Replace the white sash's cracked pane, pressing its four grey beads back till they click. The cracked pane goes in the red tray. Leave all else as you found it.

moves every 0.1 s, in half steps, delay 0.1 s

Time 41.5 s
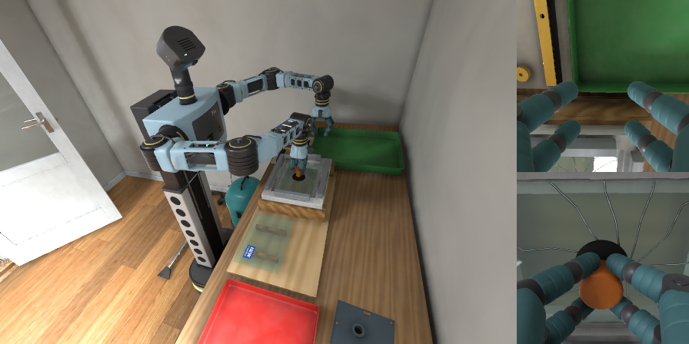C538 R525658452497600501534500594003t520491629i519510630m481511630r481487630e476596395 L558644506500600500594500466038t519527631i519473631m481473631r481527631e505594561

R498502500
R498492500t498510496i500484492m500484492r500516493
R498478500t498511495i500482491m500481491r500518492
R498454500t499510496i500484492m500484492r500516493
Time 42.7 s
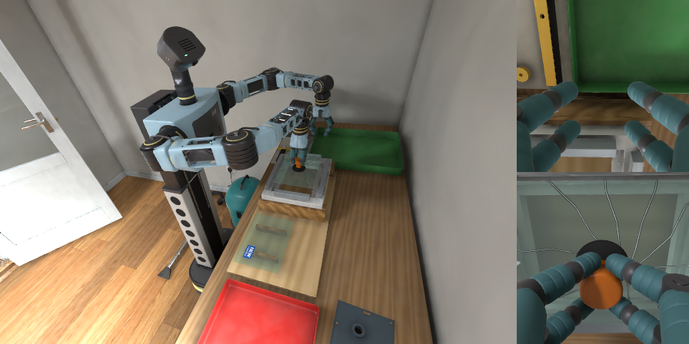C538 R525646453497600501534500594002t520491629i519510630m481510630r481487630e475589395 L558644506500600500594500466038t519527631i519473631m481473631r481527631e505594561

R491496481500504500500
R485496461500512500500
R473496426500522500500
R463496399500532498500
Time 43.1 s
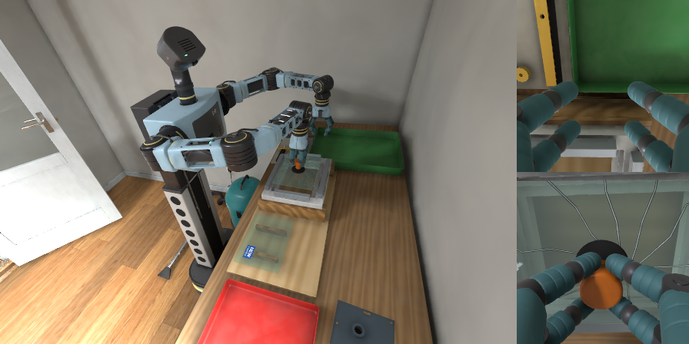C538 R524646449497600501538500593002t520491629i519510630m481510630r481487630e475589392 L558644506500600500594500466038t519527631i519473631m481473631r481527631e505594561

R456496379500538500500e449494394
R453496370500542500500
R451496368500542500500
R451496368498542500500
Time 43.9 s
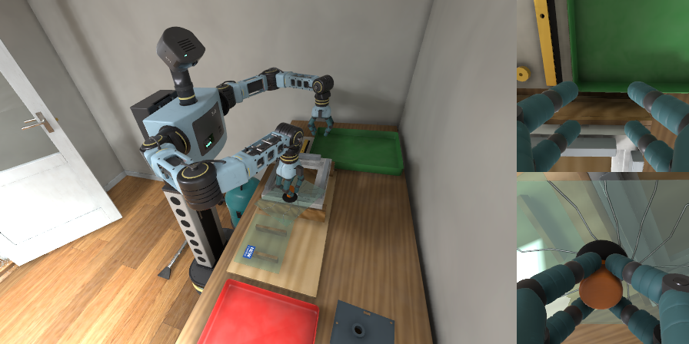C538 R510645407499600501575500566002t520491629i519510630m481510630r481487630e454589359 L558644506500600500594500466038t519527631i519473631m481473631r481527631e505594561

R451498366500544502500e408504446
R453500366498542500500
R453502366498542500500
R453504366498542500500
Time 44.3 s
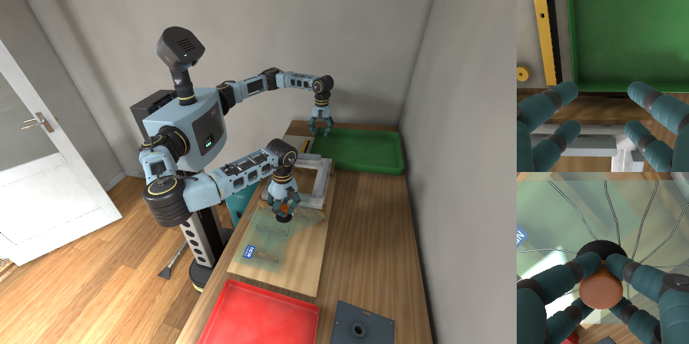C538 R503646385499600502589500546002t520491629i519510630m481510630r481487630e437590349 L557644506500600500594500466038t519527631i519473631m481473631r481527631e505594561

R451506366498544502500
R451508366500544502500
R451510368500544502500
R453512368498542500500e438504492
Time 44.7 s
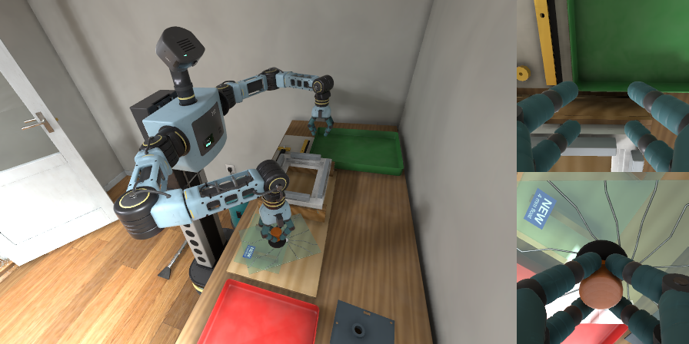C538 R496647362499600502598500522002t520491629i519510630m481510630r481487630e423592344 L557644505500600500594500466038t519527631i519473631m481473631r481527631e505594561

R453514368498542500500
R453516370498542500500
R453518370498542500500
R455518371498542500500
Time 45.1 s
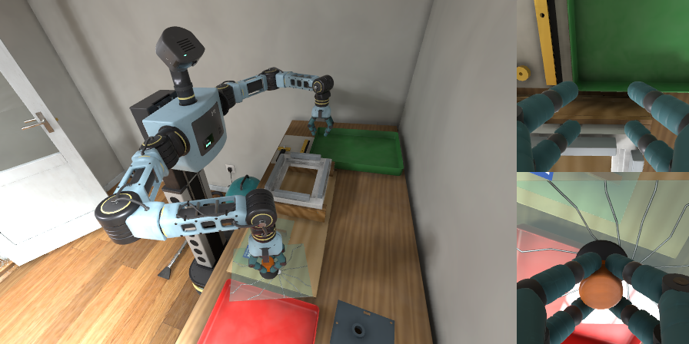C538 R488650340500600503600500498002t520492629i519510630m481510630r481487630e413593342 L557644505500600500594500466038t519527631i519473631m481473631r481527631e505594561

R455518373498542500500
R458516381498540500500
R463512401498532500500
R473508428498524500500
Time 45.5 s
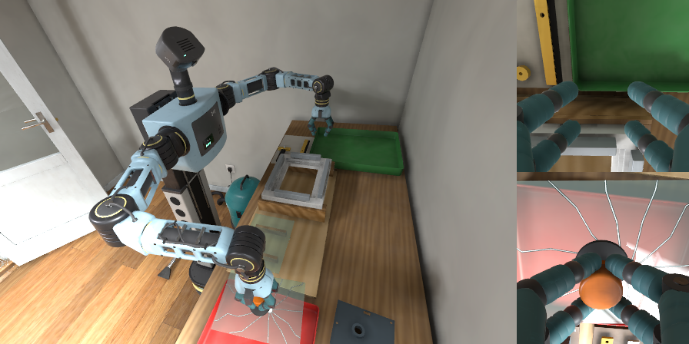C538 R482654319500600503597501474002t520492629i519510630m481510630r481487630e409595342 L557644505500600500594500466038t519527631i519473631m481473631r481527631e505594561

R483502459498514500500
hold
hold
hold
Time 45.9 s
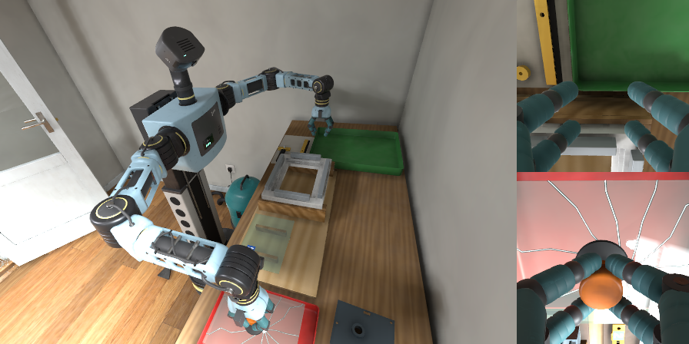C538 R479655311500600502594500466002t520492629i519510630m481510630r481487630e409596342 L557644505500600500594500466038t519527631i519473631m481473631r481527631e505594561

hold
hold
hold
R502494506
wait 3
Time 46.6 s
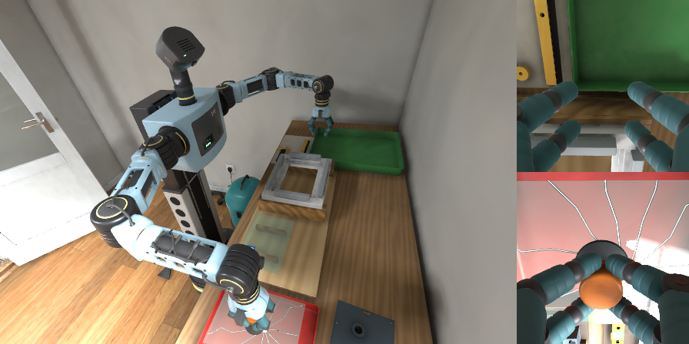C538 R479655311500600502594500466002t520492629i519510630m481510630r481487630e409596342 L557644505500600500594500466038t519527631i519473631m481473631r481527631e505594561

hold
R498508504
R498522504
R498546504
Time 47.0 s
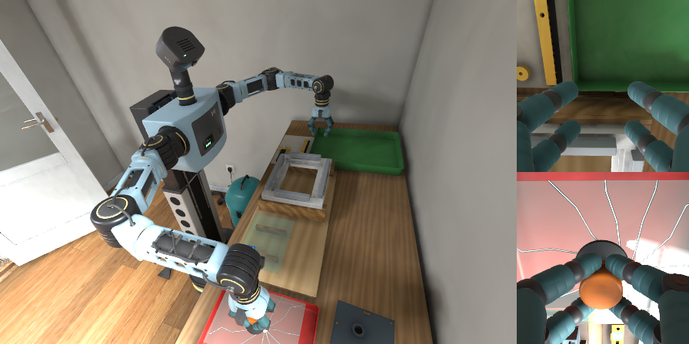C538 R479656312500600502594500466002t520492629i519510630m481510630r481487630e409596342 L557644505500600500594500466038t519527631i519473631m481473631r481527631e505594561

R498566504e512508499
R498580504
R498582504500500500500
R498568504
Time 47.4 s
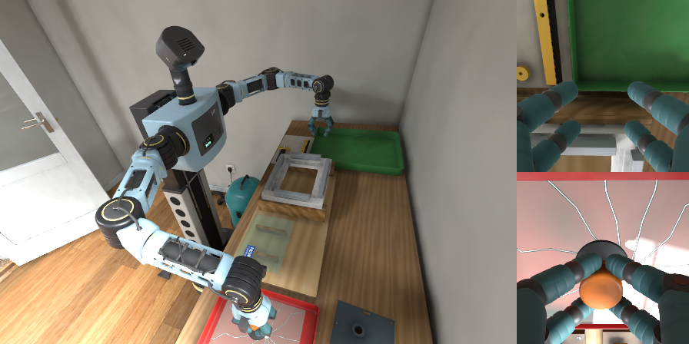C538 R479668312500600502594501466002t520492629i519510630m481510630r481487630e410597342 L557644505500600500594500466038t519527631i519473631m481473631r481527631e505594561

R498550504
R498530504
R498518504498500500500
R498508504494500502500
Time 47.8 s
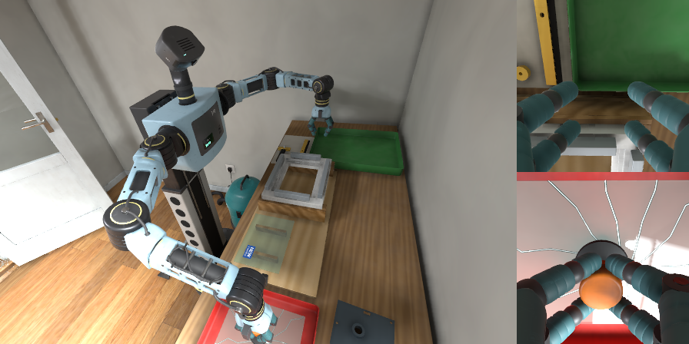C538 R479677312500600502594501466002t520492629i519510630m481510630r481487630e412600342 L557644505500600500594500466038t519527631i519473631m481473631r481527631e505594561

R500502506486500505500
R501498510473500510500
R503496514463500513500
R505496518457500517500
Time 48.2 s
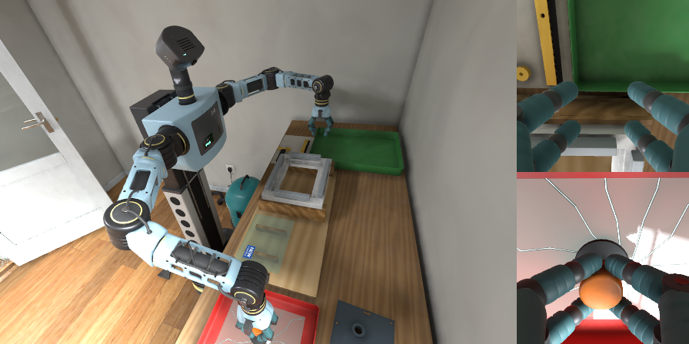C538 R480677313497600493594501466001t520492629i519509629m481510630r481487630e413600342 L557644505500600500594500466038t519527631i519473631m481473631r481527631e505594561

R505496518457500515500
R503496514467500512500
hold
hold
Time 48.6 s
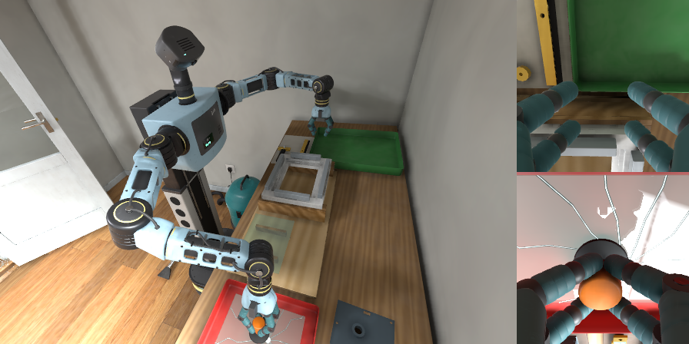C538 R480676315489595471594500466000t520493628i519509629m481510630r481487630e414599342 L557644506500600500594500466038t519527631i519473631m481473631r481527631e505594561

hold
hold
R498482500502500498500
R498460502508500497500
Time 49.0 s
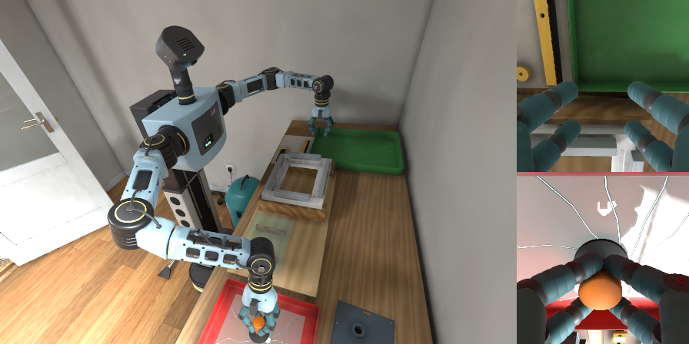C538 R480676315489595470594501466000t520493628i519509629m481510630r481487630e415599342 L557644505500600500594500466038t519527631i519473631m481473631r481527631e505594561

R497428512521500493500
R498414532531500490500
R503430570529500490500t498509496i500483492m500482491r500519491e474480498
R509458607521500491500t498511495i500481490m500480489r500521489e486486499
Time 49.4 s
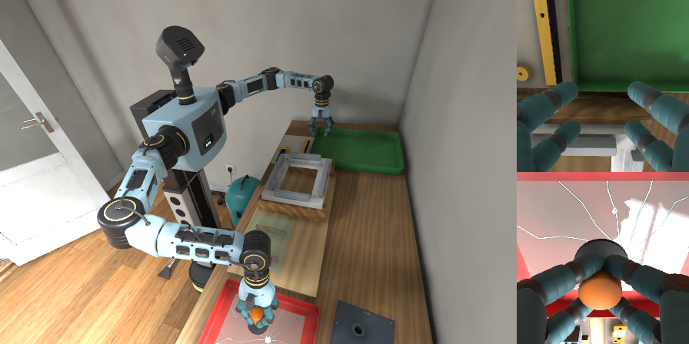C538 R480666318492598481594501466000t520493629i519509629m481510630r481487630e411597342 L557644505500600500594500466038t519527631i519473631m481473631r481527631e505594561

R515482633e498492498
R514496643506500498500i500481490e510500499
R514500647506500498500e522500498 L500500502
R514502647506500498500e532500500
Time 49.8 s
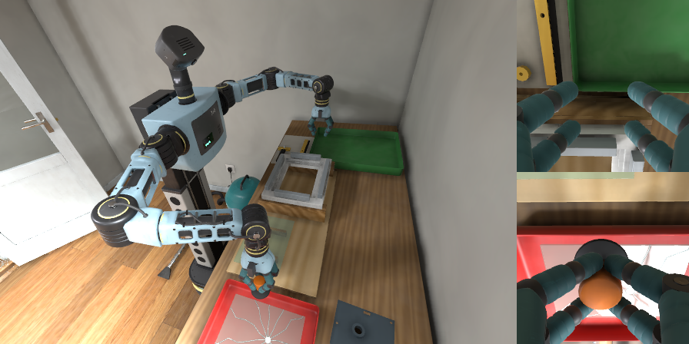C538 R483662339495599487594500466000t520493629i519509629m481510630r481487630e409596342 L557644505500600500594500466038t519527631i519473631m481473631r481527631e505594561

R514500647506500498500e544498501
R514500647506500498500e554498504
R514500645506500498500e562500508
R513500637506500498500e567500511
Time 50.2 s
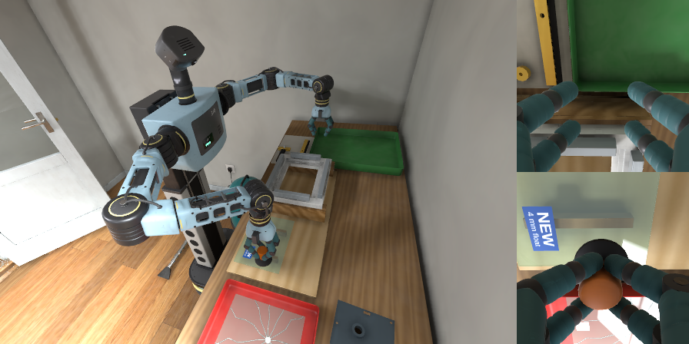C538 R485663363496599490594500466000t520493629i519509629m481510630r481487630e415596342 L557644505500600500594500466038t519527631i519473631m481473631r481527631e505594561

R510500615e559496510
R506500587
R503500550
R500500524
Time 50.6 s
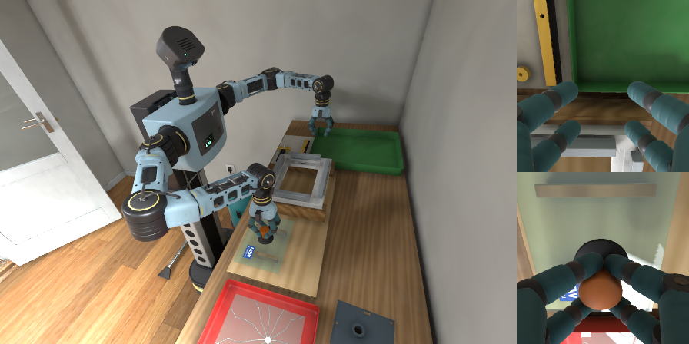C538 R487663381497600491594500466000t520493629i519509629m481510630r481487630e425595344 L558644506500600500594500466038t519527631i519473631m481473631r481527631e505594561

Rt498506498i500488495m500487494r500514494
R498500502502500498500
hold
R498500502502500500500t498507497i500487494
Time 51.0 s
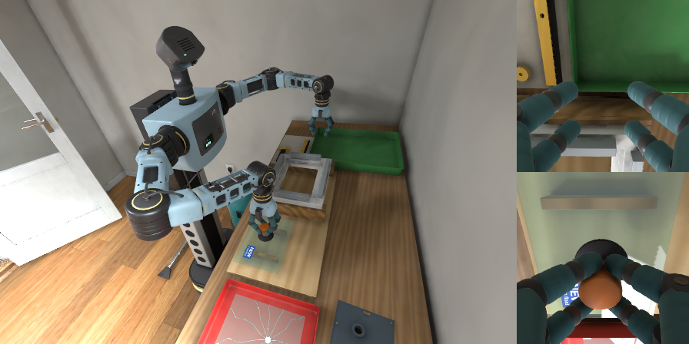C538 R487663383497600492594500466001t520492629i519509629m481510630r481486630e426595344 L557644506500600500594500466038t519527631i519473631m481473631r481527631e505594561

R498498500
R498498500
hold
R498506502
R498518502
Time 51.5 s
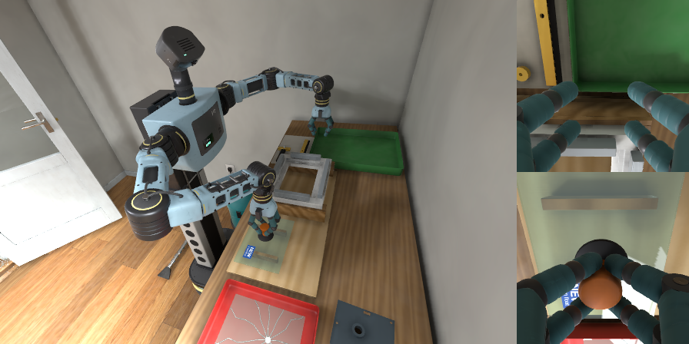C538 R487663383497600493594501466001t520492629i519509629m481510630r481486630e426595344 L558644506500600500594500466038t519527631i519473631m481473631r481527631e505594561

R496528502498500500500
R496532500
R496530500
R498522500
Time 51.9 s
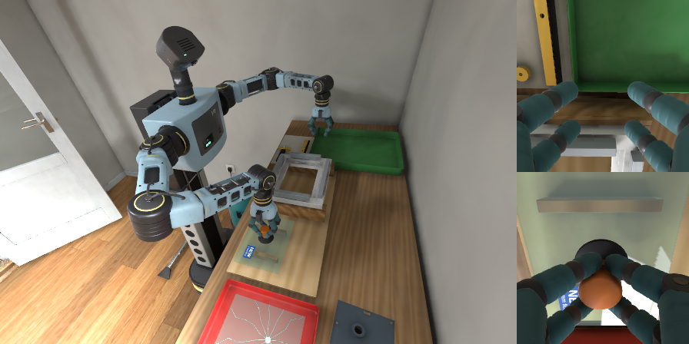C538 R487667383497600492594501466001t520492629i519509629m481510630r481486630e427596344 L558644506500600500594500466038t519527631i519473631m481473631r481527631e505594561

R498514502
hold
R498500502t498508496i500485493m500484492r500517492
R498488502t498510495i500483491m500482490r500519491
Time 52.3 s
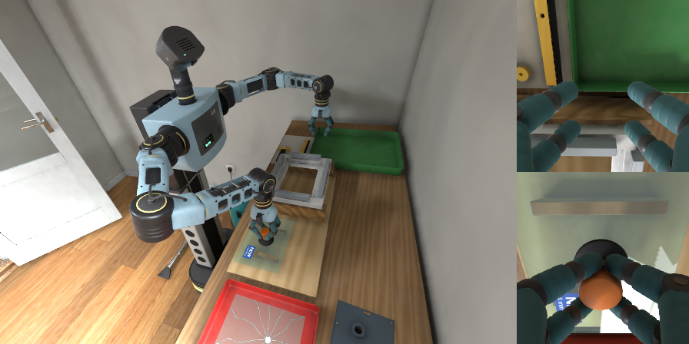C538 R487669383497600492594500466001t520492629i519509629m481510630r481487630e427597345 L557644506500600500594500466038t519527631i519473631m481473631r481527631e505594561

R498468502t498511495i500481490m500480489r500521490
R498440500t498509496i500484492m500483491r500518492
R498414502t498510495i500482491m500481490r500520490
R496392502t498511495i500481490m500480489r500521490
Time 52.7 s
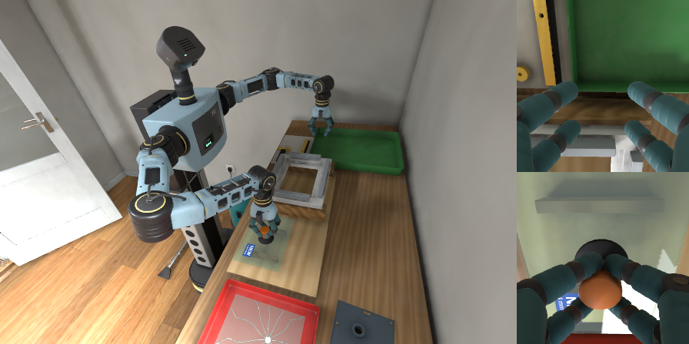C538 R487665383497600492594500466000t520492629i519509629m481510630r481487630e427596344 L558644505500600500594500466038t519527631i519473631m481473631r481527631e505594561

R498394502
R498412500
R498442500
R498468500e504486502
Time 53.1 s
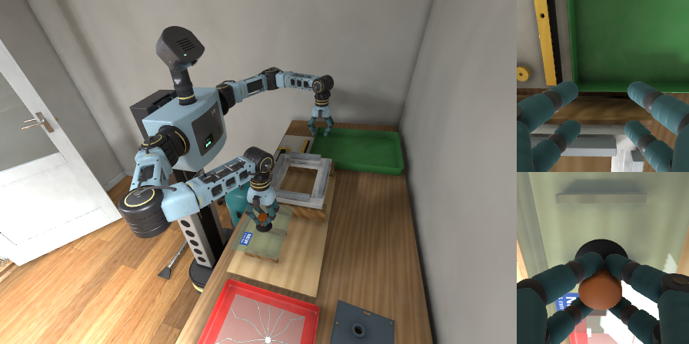C538 R487649383497600492594500466000t520493629i519509629m481510630r481487630e425592344 L557644506500600500594500466038t519527631i519473631m481473631r481527631e505594561

Re504488502
hold
hold
hold
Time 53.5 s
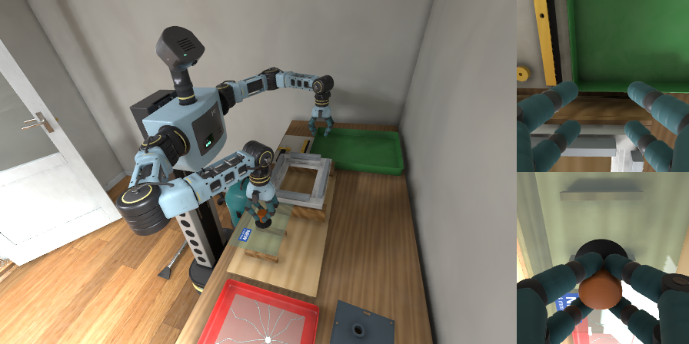C538 R487645383497600492594500466000t520493629i519509629m481510630r481487630e425590344 L558644505500600500594500466038t519527631i519473631m481473631r481527631e505594561

R500498504
R507498517
R518498535
R536496567
